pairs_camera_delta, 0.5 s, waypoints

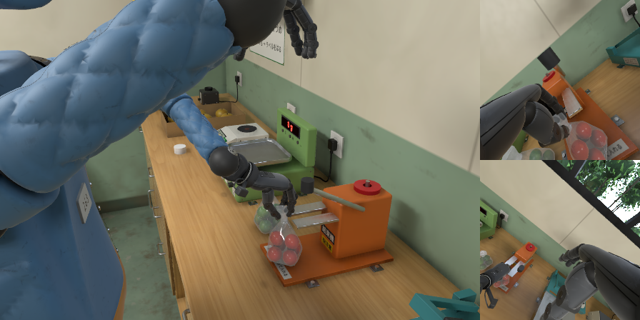R 56 -190 691, 2 92 40, 95 -14 27, 96, tips 17 -13 122, 29 106 124, 6 107 125, -18 107 121. L 113 136 1028, 26 85 46, -92 37 -16, 12, tips 17 -30 123, 24 -57 125, 6 -60 125, -13 -53 121. Camera 710, -2 -91 -41

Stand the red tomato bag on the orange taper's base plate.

R: position x=+0 y=+0 z=+0 rotation rx=+0.1 ry=+0.0 rz=+0.0 | L: position x=+39 y=-3 z=+11 rotation rx=+0.0 ry=+0.0 rz=-0.1 grip=-12 thumb thumb_x=+2 thumb_y=-11 thumb_z=-3 index index_x=-1 index_y=+7 index_z=-2 middle middle_x=+0 middle_y=+3 middle_z=-1 ring ring_x=+0 ring_y=-1 ring_z=+0
